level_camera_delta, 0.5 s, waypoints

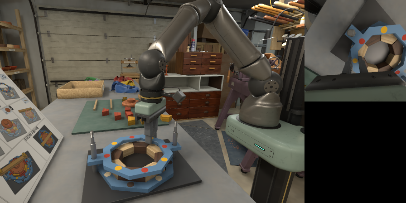R -1 242 449, 0 100 0, -46 0 -89, 19. Base. Camera 293, 0 27 96, 100 -1 0

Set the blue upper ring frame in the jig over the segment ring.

R500505500500500500513 B500500500
